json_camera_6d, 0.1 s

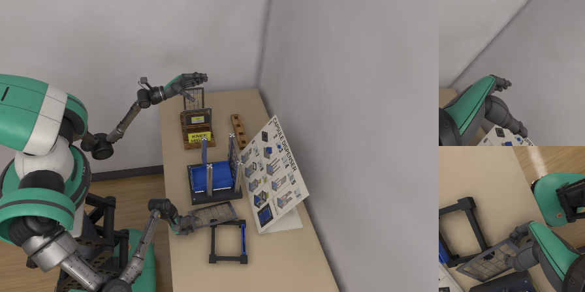R -101 313 1280, 74 4 68, -39 84 38, 24, tips 15 27 124, 24 66 125, 6 66 125, -10 40 66, -21 39 60. L -82 -227 1227, 92 29 -25, -37 85 -38, 96, tips 15 12 123, 21 -106 124, 4 -106 125, -13 -107 122, -28 -104 102. Base. Camera 1209, 3 -66 -75
{"right": {"position": [-0.101, 0.313, 1.280], "rotation": [0.551, 0.547, -0.630, -0.393, 0.836, 0.383], "gripper": 0.024, "thumb": [0.015, 0.027, 0.124], "index": [0.024, 0.066, 0.125], "middle": [0.006, 0.066, 0.125], "ring": [-0.010, 0.040, 0.066], "little": [-0.021, 0.039, 0.060]}, "left": {"position": [-0.082, -0.227, 1.227], "rotation": [-0.106, -0.449, -0.887, -0.368, 0.847, -0.385], "gripper": 0.096, "thumb": [0.015, 0.012, 0.123], "index": [0.021, -0.106, 0.124], "middle": [0.004, -0.106, 0.125], "ring": [-0.013, -0.107, 0.122], "little": [-0.028, -0.104, 0.102]}, "base": [0.000, 0.000, 0.000]}

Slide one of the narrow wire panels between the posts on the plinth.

{"right": {"position": [-0.103, 0.313, 1.280], "rotation": [0.537, 0.554, -0.636, -0.399, 0.831, 0.387], "gripper": 0.024, "thumb": [0.015, 0.027, 0.124], "index": [0.024, 0.067, 0.125], "middle": [0.006, 0.066, 0.125], "ring": [-0.010, 0.040, 0.066], "little": [-0.021, 0.039, 0.059]}, "left": {"position": [-0.082, -0.227, 1.227], "rotation": [-0.106, -0.449, -0.887, -0.368, 0.847, -0.384], "gripper": 0.096, "thumb": [0.015, 0.012, 0.123], "index": [0.021, -0.106, 0.124], "middle": [0.004, -0.106, 0.125], "ring": [-0.013, -0.107, 0.122], "little": [-0.028, -0.104, 0.102]}, "base": [0.000, 0.000, 0.000]}
